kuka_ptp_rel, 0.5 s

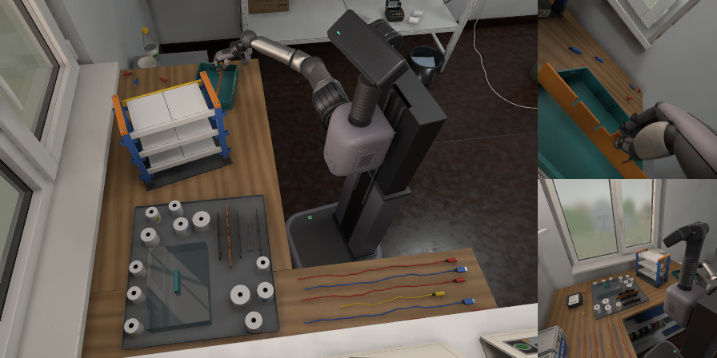R joints 145 116 56 71 -96 -55 -25, 357 -656 83, 19 -4 -98, 93 -33 19, 0, tips 12 36 104, 19 45 105, 5 45 105, -9 37 47. Torso joints 705. Base. Camera 523 646 1207, -15 -52 -84, -96 28 0

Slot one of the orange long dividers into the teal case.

PTP_REL {A1 1.67, A2 0.74, A3 -2.15, A4 -0.85, A5 -0.10, A6 1.06, A7 -1.12}
